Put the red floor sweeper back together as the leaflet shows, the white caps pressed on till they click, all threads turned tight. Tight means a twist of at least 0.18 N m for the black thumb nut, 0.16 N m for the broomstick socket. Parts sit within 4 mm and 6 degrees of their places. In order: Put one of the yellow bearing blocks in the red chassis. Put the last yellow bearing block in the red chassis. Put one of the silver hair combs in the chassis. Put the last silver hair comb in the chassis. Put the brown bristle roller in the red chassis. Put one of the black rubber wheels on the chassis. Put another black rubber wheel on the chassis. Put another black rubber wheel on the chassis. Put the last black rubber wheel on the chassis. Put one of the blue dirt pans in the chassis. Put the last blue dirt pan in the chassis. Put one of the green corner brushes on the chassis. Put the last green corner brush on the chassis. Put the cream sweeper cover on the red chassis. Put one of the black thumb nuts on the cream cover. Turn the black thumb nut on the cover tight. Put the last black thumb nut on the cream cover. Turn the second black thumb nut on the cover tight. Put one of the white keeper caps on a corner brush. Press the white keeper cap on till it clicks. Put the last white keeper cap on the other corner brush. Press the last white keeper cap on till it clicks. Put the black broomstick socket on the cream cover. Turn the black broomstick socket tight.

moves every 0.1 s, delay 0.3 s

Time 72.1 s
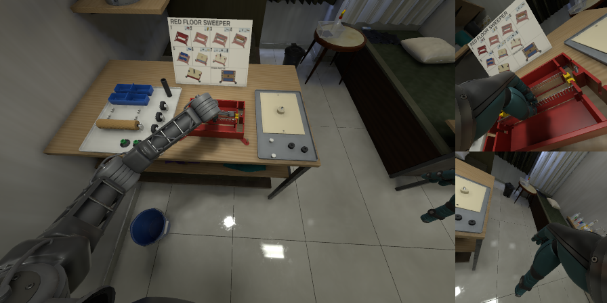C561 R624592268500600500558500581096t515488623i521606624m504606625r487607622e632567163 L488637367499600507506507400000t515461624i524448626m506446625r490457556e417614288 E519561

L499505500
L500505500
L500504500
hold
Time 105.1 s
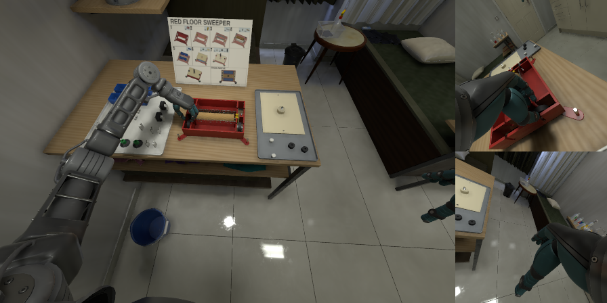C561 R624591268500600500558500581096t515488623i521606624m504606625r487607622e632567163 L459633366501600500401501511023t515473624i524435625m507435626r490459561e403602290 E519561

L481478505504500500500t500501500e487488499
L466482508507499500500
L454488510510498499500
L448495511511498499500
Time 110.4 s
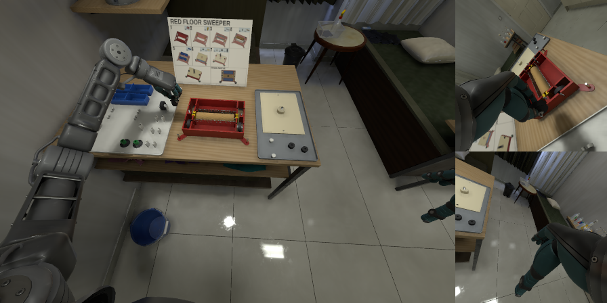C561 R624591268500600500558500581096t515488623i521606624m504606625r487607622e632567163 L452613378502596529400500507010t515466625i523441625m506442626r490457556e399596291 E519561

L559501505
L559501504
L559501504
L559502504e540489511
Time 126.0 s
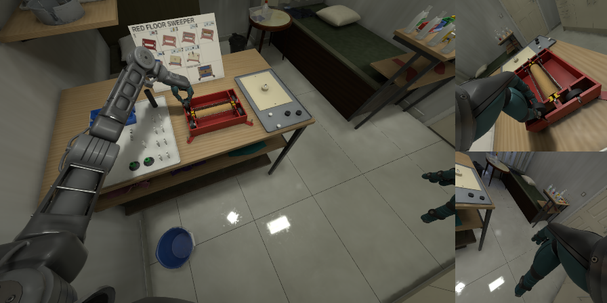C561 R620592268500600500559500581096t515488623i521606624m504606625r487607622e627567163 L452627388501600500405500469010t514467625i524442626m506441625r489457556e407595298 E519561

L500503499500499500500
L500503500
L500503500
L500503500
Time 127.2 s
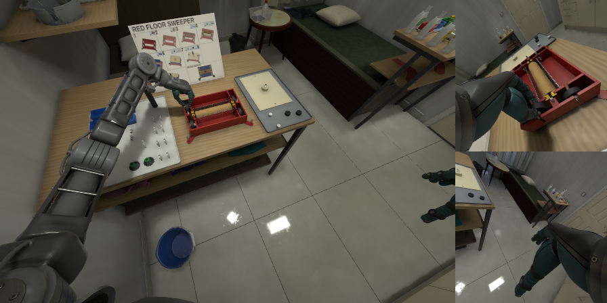C561 R620592268500600500559500581096t515488623i521606624m504606625r487607622e627567163 L452632387501600500405500468010t514467625i524442626m506441625r489457556e406598297 E519561

hold
hold
hold
Lt500495499i500503499m500502500
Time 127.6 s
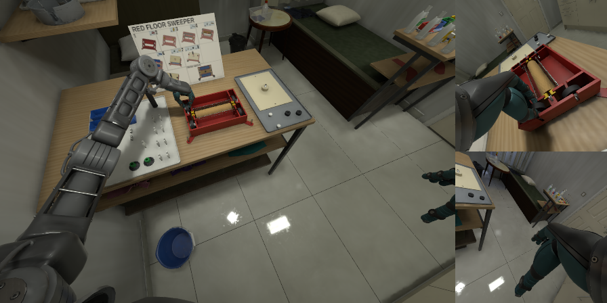C561 R620592268500600500559500581096t515488623i521606624m504606625r487607622e627567163 L452633387501600500405500468010t514467625i524442626m506441625r489457556e406598297 E519561

Lt501500500i500501500m500501500
Lt500502500i500498500m500498500
Lt500504500i500496500m500496500
Lt500506500i500489500m500493500r500501502
Lt500504499i500493499r501502506
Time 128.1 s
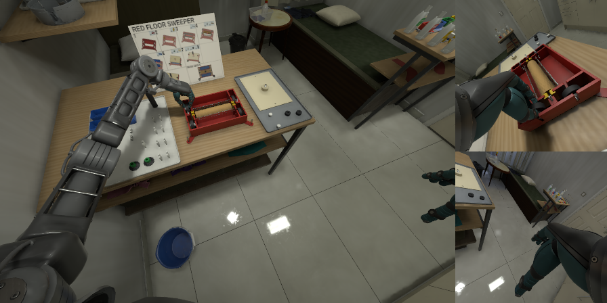C561 R620592268500600500559500581096t515488623i521606624m504606625r487607622e627567163 L452633387501600500405500468012t515468625i524442627m506441626r489457556e406598297 E519561

Lt501501499i500497499m500497499r501503507
Lr500502506
L500494500r500500504
L499484500r500500503
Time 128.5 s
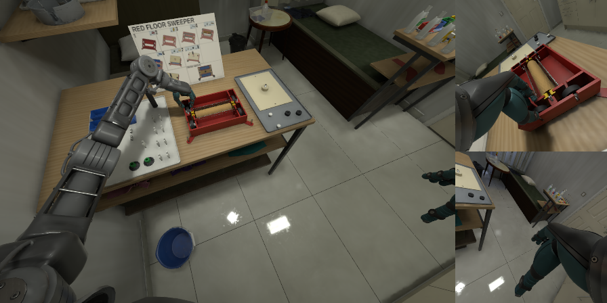C561 R620592268500600500559500581096t515488623i521606624m504606625r487607622e627567163 L452633387501600500405500468024t514473624i524433626m506434626r490459560e406598297 E519561

L490475500502500500500
L474473500505500501500
L457479499507500503500i500501500
L445489498508500504500
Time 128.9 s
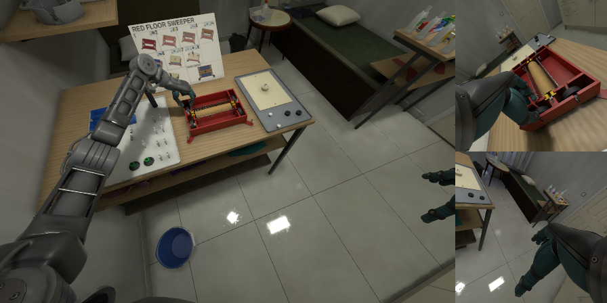C561 R620592268500600500559500581096t515488623i521606624m504606625r487607622e627567163 L451629387501600500405500468023t515472624i524434626m506434625r490460565e405597297 E519561

L441497498509499503500
L440501498509499503500
L439503499509500504500e468495480
L439503499509500504500e471495480
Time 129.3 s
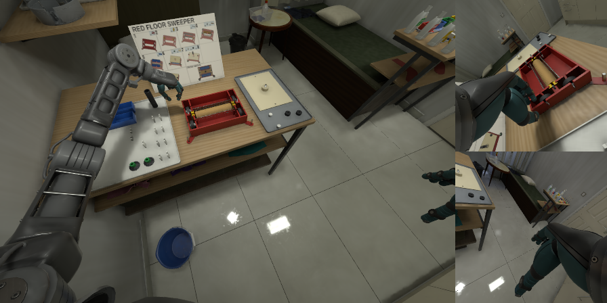C561 R620592268500600500559500581096t515488623i521606624m504606625r487607622e627567163 L433622387497599510405500467023t515472624i524435625m506434625r490460566e393596291 E519561

L438503499510500504500e474496481
L439503499510500504500e478497482
L439503499509499504500e480494483
L440503499509499504500
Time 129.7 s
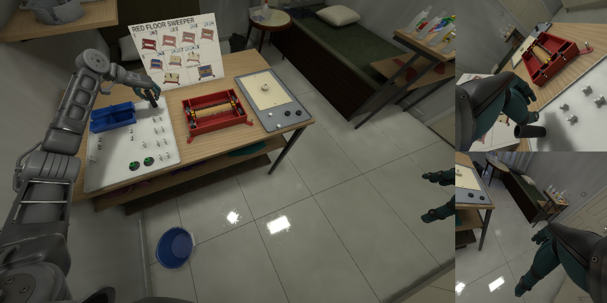C561 R620592268500600500559500581096t515488623i521606624m504606625r487607622e627567163 L404623387492596525406500467023t515472624i524435625m506434625r490460566e381594283 E519561

L439503499509499504500
L439505499510500504500
L443508499509500504500
L449511499508500503500
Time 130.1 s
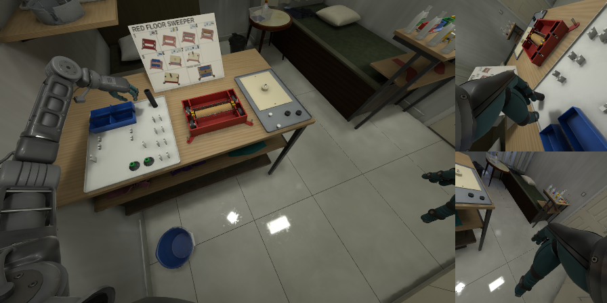C561 R620592268500600500559500581096t515488623i521606624m504606625r487607622e627567163 L379624387486592538406500466023t515472624i524435625m506434625r490460566e373592277 E519561

L463514500506499502500
L478518500503499502500
L490516500
L497508500501500501500
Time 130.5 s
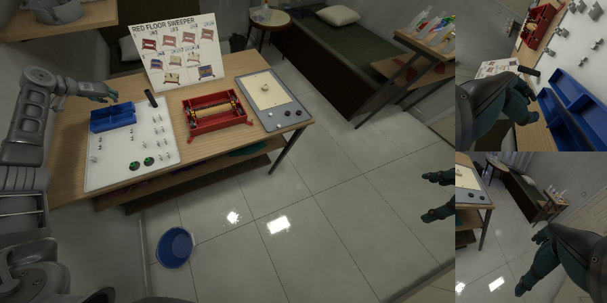C561 R620592268500600500559500581096t515488623i521606624m504606625r487607622e627567163 L358628387483586548406501466023t515472624i524435625m506434625r490460566e372592276 E519561

hold
hold
hold
hold
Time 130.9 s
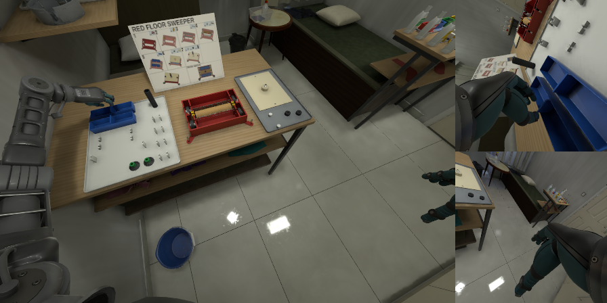C561 R620592268500600500559500581096t515488623i521606624m504606625r487607622e627567163 L356633388482585549406500466023t515472624i524435625m506434625r490460566e372593276 E519561

hold
L501500500
hold
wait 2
L500503500
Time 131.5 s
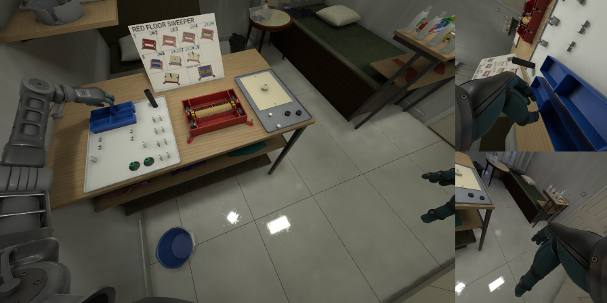C561 R620592268500600500559500581096t515488623i521606624m504606625r487607622e627567163 L356633387482585549406500466023t515472624i524435625m506434625r490460566e372593276 E519561

L500507499
L501511499
L501513498
L501513499
L500512500
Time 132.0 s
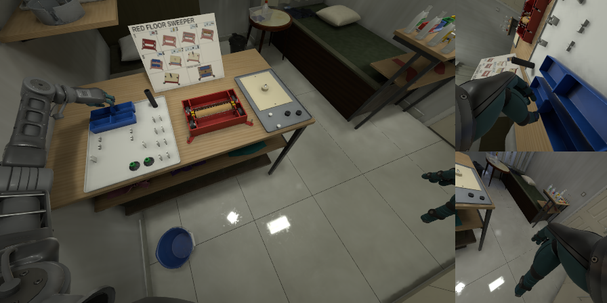C561 R620592268500600500559500581096t515488623i521606624m504606625r487607622e627567163 L356634387482585549406500466023t515472624i524435625m506434625r490460566e373594275 E519561

L500510500
L500507500
L500504500
hold
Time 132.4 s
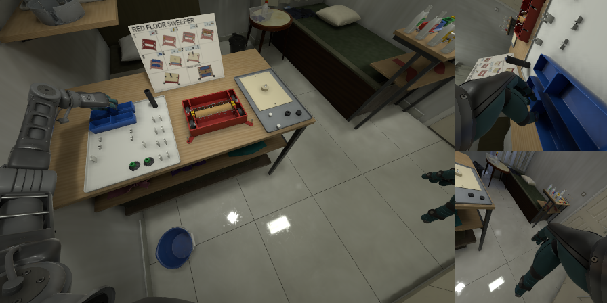C561 R620592268500600500559500581096t515488623i521606624m504606625r487607622e627567163 L356640387482585549406500466023t515472624i524435625m506434625r490460566e373596275 E519561

hold
Lt500497501i500505500m500504501
hold
Lt500496500i500506500m500505500
Lt500495500i500506500m500506500
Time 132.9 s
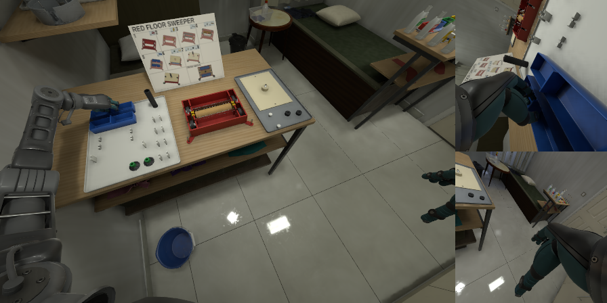C561 R620592268500600500559500581096t515488623i521606624m504606625r487607622e627567163 L356641387482585549406500466023t515472624i524435626m506434625r490460566e374596275 E519561

Lt500495500i500506500m500506500
Lt500495500i499506500m500506500
Lt500495500i499506500m500506500
Lt500495500m500506500
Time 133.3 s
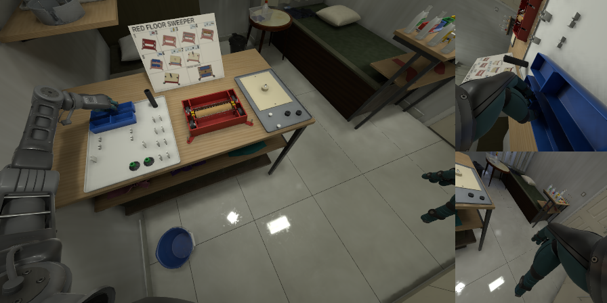C561 R620592268500600500559500581096t515488623i521606624m504606625r487607622e627567163 L356641387482585549406500466010t515467625i524443626m506441626r490460566e374596275 E519561

Lt500499499i500503499m500501499
Lt500494498i499504498m500502498r500500499
Lt501490496i499504498m500503497r500500497
Lt501488496
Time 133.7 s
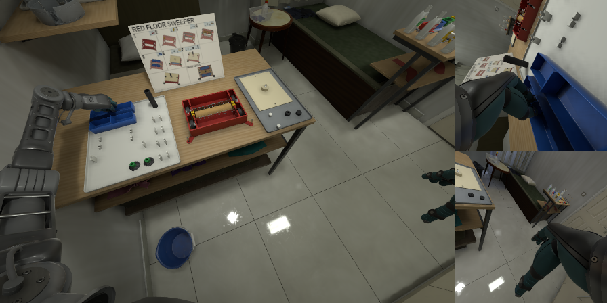C561 R620592268500600500559500581096t515488623i521606624m504606625r487607622e627567163 L356641387482585549406500466001t515464625i524448626m506447626r490460566e374596275 E519561

Li500501499r500500497
L500498500t501490497r500500497
L500490500
L500480500r500500497
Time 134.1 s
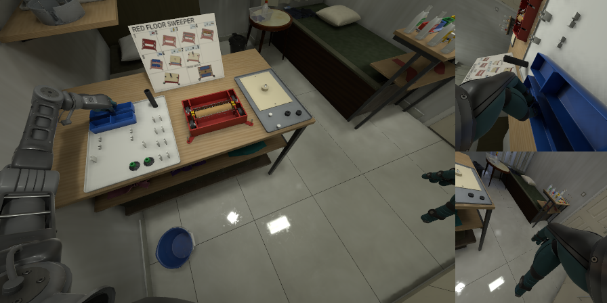C561 R620592268500600500559500581096t515488623i521606624m504606625r487607622e627567163 L356641387482585549406500466000t515464624i523450626m506448624r490460563e374596275 E519561

L502467500
L506458501t502490497r500499497
L515452502
L526452503e493487498
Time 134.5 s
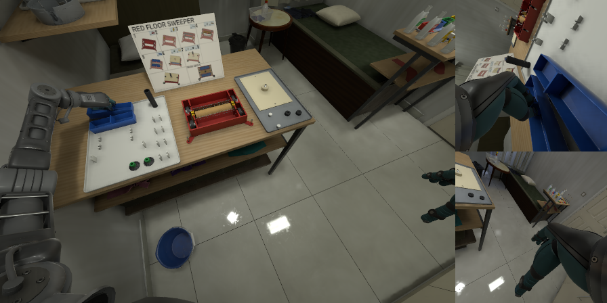C561 R620592268500600500559500581096t515488623i521606624m504606625r487607622e627567163 L356636387482585549406500466000t514464624i523450625m506447625r490460559e372594275 E519561

L539461504500501499500r500499499e495490499
L549473505
L556487506
L559496506m500504498r500499499
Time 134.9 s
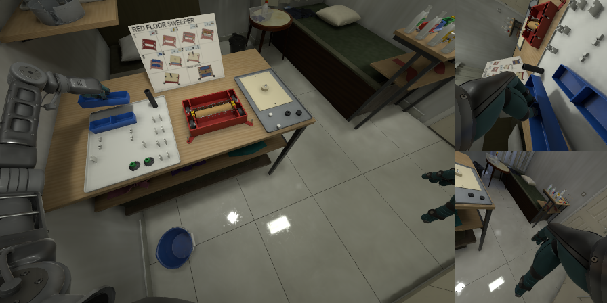C561 R620592268500600500559500581096t515488623i521606624m504606625r487607622e627567163 L364616388482585549406500466000t515464624i523450625m506447625r490459557e369589274 E519561

L560501507500501500500
L559502507
L559502507
L559502506500501499500
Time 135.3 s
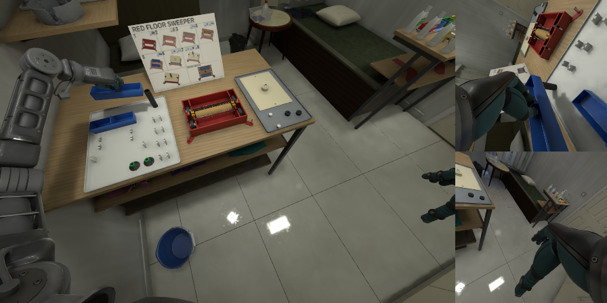C561 R620592268500600500559500581096t515488623i521606624m504606625r487607622e627567163 L387611390482585549406500466000t515464624i523450625m507448625r490458556e372591275 E519561

L559502506
L559502507
L559502507
L559502507
